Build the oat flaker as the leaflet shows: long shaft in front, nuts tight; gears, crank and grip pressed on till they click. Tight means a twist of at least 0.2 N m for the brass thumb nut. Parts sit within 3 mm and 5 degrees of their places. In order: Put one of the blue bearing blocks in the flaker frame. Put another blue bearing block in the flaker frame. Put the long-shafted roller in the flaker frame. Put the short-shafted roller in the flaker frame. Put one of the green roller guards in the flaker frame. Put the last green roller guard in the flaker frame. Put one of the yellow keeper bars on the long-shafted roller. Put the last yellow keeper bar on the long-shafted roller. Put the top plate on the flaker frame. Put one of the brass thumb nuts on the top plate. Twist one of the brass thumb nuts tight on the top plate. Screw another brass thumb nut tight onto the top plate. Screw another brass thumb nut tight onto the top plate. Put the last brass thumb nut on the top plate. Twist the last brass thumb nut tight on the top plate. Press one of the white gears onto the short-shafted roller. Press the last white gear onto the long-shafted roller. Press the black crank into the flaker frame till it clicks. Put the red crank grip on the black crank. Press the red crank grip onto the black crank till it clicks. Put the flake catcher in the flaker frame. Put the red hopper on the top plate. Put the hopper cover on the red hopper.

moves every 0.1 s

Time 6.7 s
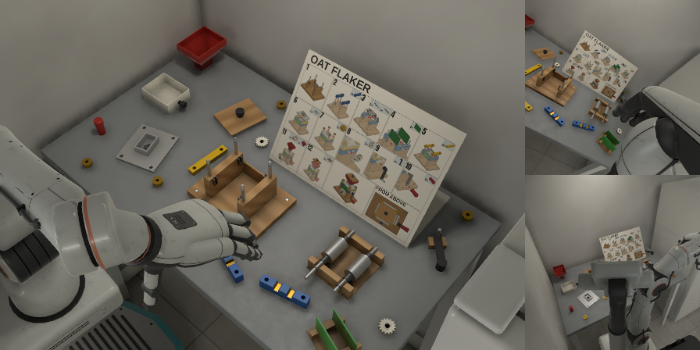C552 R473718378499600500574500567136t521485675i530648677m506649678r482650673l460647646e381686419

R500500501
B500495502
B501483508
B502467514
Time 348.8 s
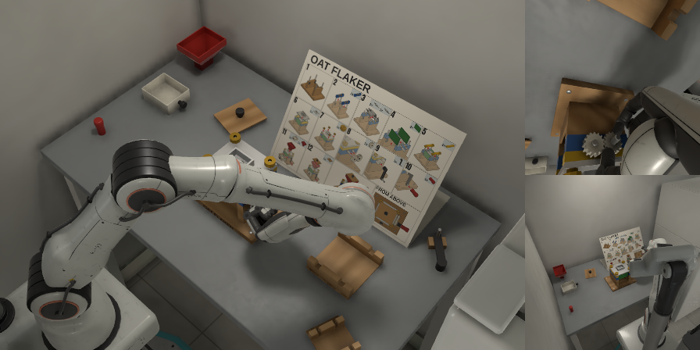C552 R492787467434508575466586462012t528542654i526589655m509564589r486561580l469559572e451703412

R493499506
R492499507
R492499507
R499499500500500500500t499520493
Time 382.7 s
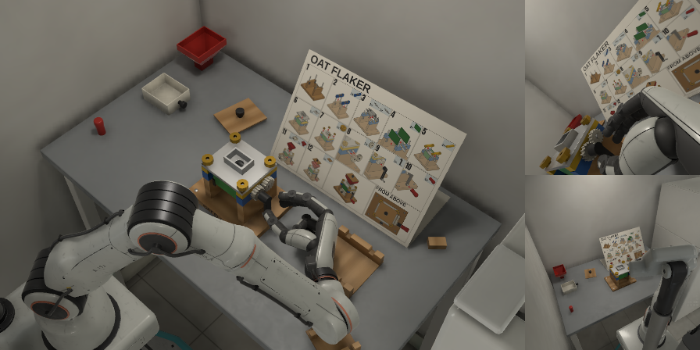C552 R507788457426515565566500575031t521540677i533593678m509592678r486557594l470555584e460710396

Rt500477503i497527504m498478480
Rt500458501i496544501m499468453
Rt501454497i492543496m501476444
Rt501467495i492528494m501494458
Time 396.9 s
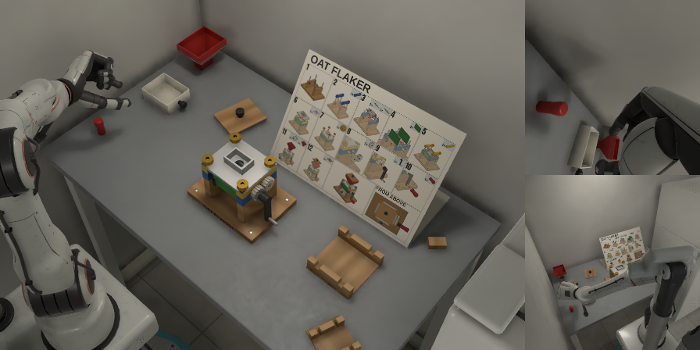C552 R403783543567563538455495589028t522532676i522600678m509562606r486557593l470555585e398685404

R465520488496481500500
R470521486495482500500
R479522488496487501500
R489520492497493501500
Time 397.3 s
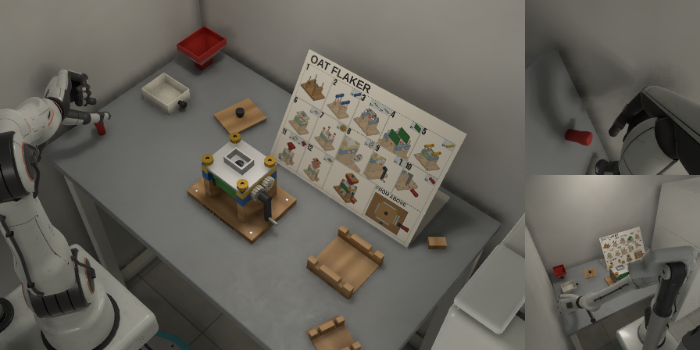C552 R388792538557565550434500575028t522532676i522600678m509562606r486557593l470555585e399685402

R496513496
R501503499499499501500
hold
hold
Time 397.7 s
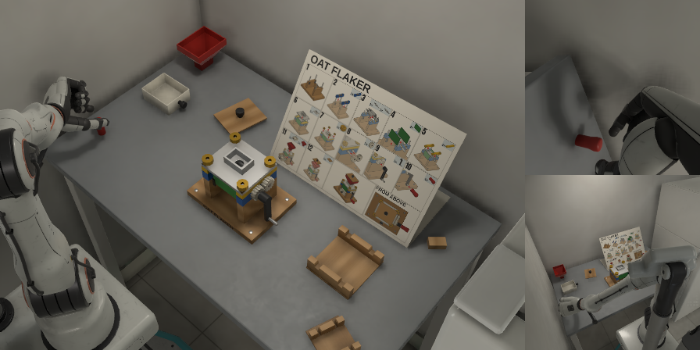C552 R387796537555567550432502573028t522532676i522600678m509562606r486557593l470555585e399685403

hold
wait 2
R502498499
hold
R502499499
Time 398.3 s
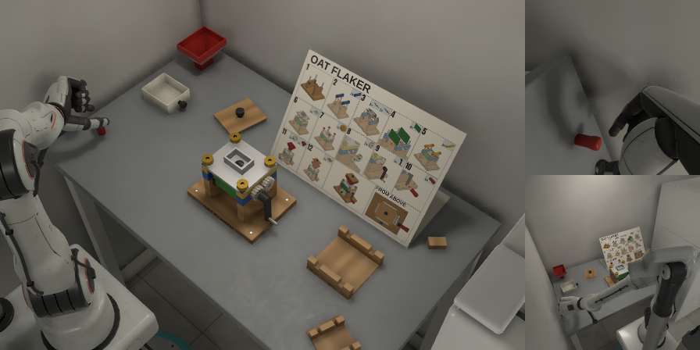C552 R388796537555567550432502573028t522532676i522600678m509562606r486557593l470555585e399685403

hold
hold
R499507498
R499514497
R499517498501500501500
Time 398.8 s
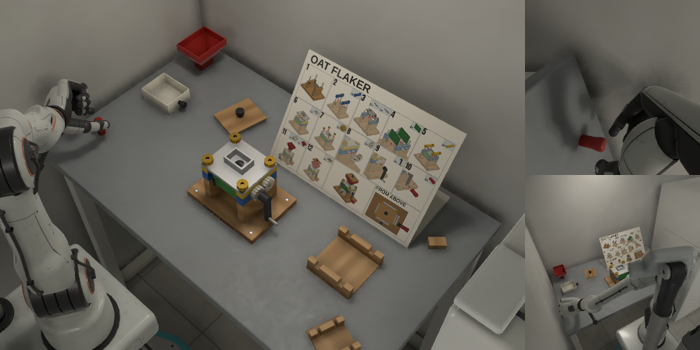C552 R387799536555567550432502573028t522532676i522600678m509562606r486557593l470555585e398685405

R500517499
R500515499
R501512499
R501507499
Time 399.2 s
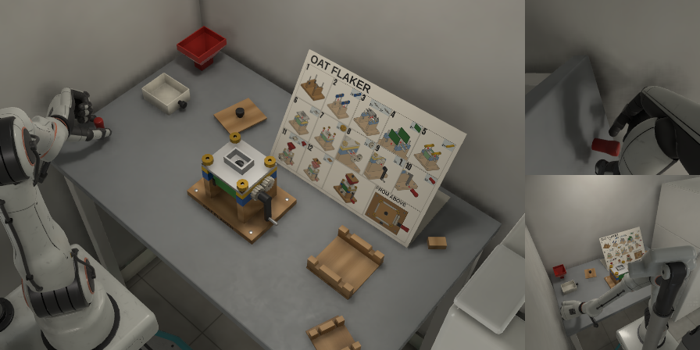C552 R387805536555567550432500573028t522532676i522600678m509562606r486557593l470555585e397686411

hold
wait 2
R500499499
hold
R500499499500499500500
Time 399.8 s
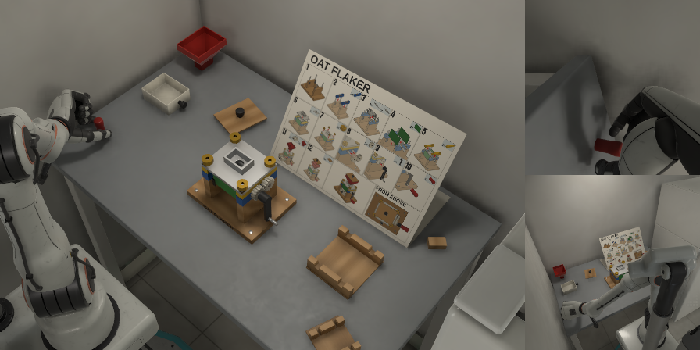C552 R387806536555567550432500573028t522532676i522600678m509562606r486557593l470555585e397686411

R500499499
R500499499499499500500t500506500i500496500
hold
hold
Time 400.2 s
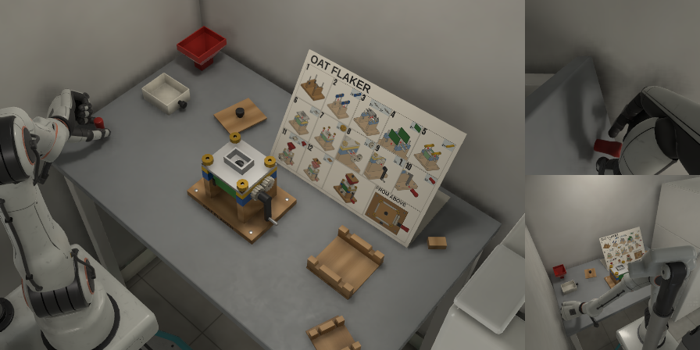C552 R387806536554567550431501572022t522536677i522598678m509562606r486557593l470555585e397686411

Rt499504500i499496500
hold
Rt500503500i500496500
Rt500504500i500495500
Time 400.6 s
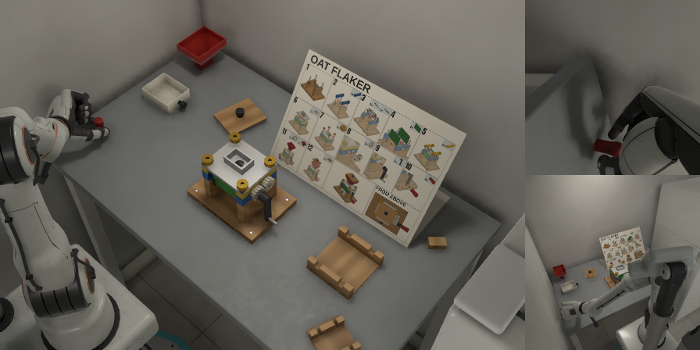C552 R387806536554567550431501572016t521541677i522594678m509562606r486557593l470555585e397686411

Rt500504500
Rt500504500i500495500
Rt500504500i500495500
Rt500504500i500495500
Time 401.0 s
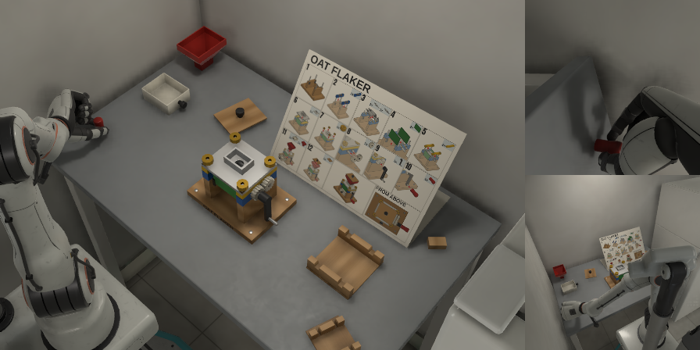C552 R387806536554567550431501572008t521546677i522588678m509562606r486557593l470555585e397686411

Rt500504500i500495500
Rt500500499i500499500
Rt500505498i501494498m500500498r500501499l500500499
Rt501511497i502489496m500499495r500500496l500500496
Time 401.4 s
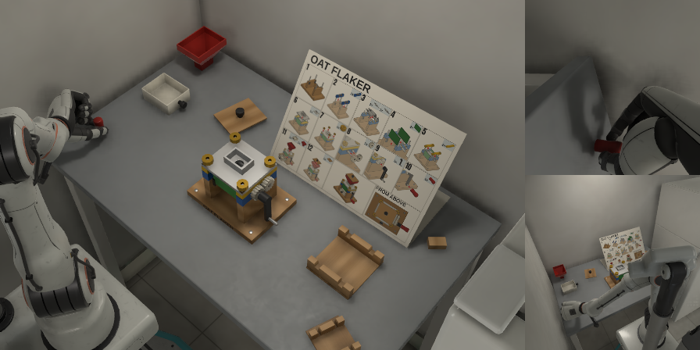C552 R387806536554567550431501572006t521547676i522585678m509562605r486557593l470555584e397686411

Rt501514496i502486495r500500496l501500496
Rt501514496m500500495r500500496l501501496
Rt502515496m500500495r500500496l501501496
Ri502487496r500501496
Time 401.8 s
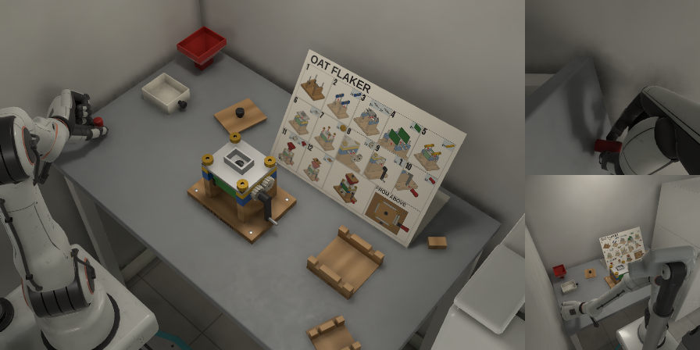C552 R387806536554567550431501572004t521548676i522584677m509562598r486557587l470556578e397686411

Rt502515496m500500496r500501496l500501497
Ri502486496m500500496r500501496l500501497
Rt501516495i502485495m500500496r499501496l500501497
Rm500500496r499501497l500501497
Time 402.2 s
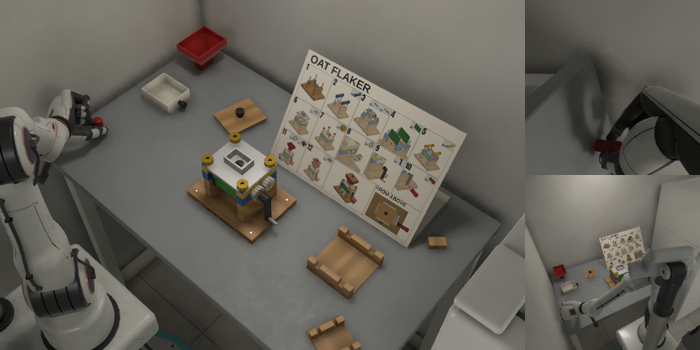C552 R387806536554567550431501572004t521548676i522585678m509562593r486558582l470558575e397686411

Rt502516495i503484495m500501496r499501497
Rr500502498l500501498
Rt502517495i503484494m500502498
Ri502483494r500502499l500501499
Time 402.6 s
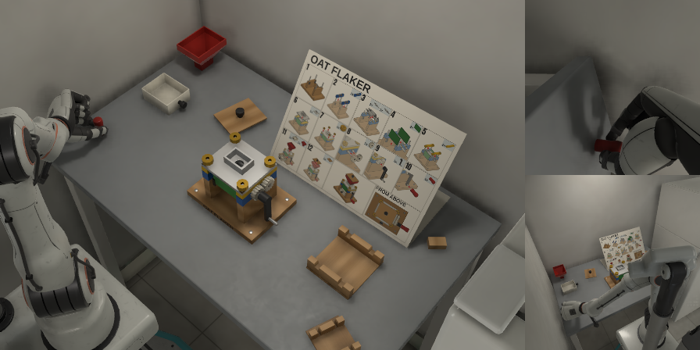C552 R387806536554567550431501572004t521548676i523584678m509563590r486559580l469559573e397686411

Rr499502499
Rt502518494
Ri503483494
R500498499
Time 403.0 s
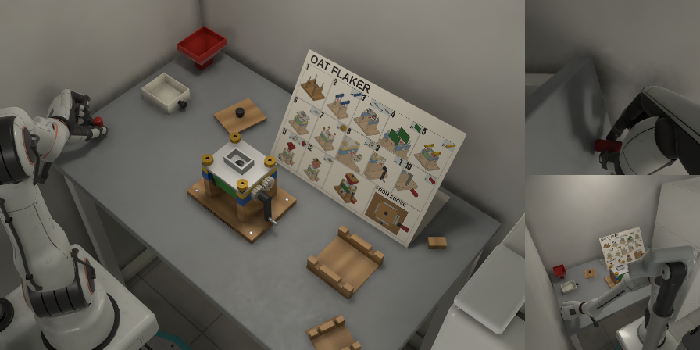C552 R387806536554567550431501572005t521548676i522584678m510564589r485561579l469560572e397686411

R500489498
R501479497500501500500
R501479494499504500500
R500485490497506501500
